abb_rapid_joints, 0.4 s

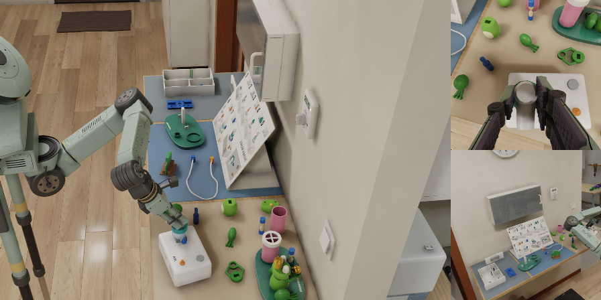R joints -16 120 74 115 88 103 -108, 609 -284 159, 54 9 -83, 15 -99 -1, 27. Torso joints 586. Base. Camera 423 -1437 1333, 21 76 -62, 97 -24 4
MoveAbsJ [-15.8,119.9,74.0,114.9,87.8,102.6,-108.4], vmax, fine, tool0;
g_MoveTo 27.2;
Set_torso [586.2];
Set_base [0.0,0.0,0.0];

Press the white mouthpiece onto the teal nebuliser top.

g_MoveTo 42.4;
Set_base [0.2,0.2,0.0];
